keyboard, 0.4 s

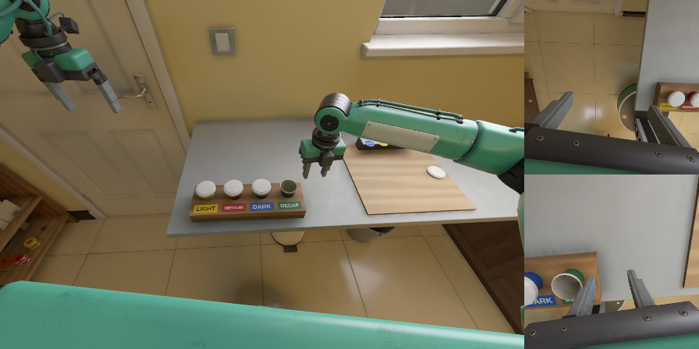R 161 471 406, 0 100 0, 99 0 14, 47. L -417 271 452, 0 100 0, 100 0 -9, 110. Base. Camera 581, 0 76 65, 100 0 0

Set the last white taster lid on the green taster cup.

R> d95 f11 w18 z5
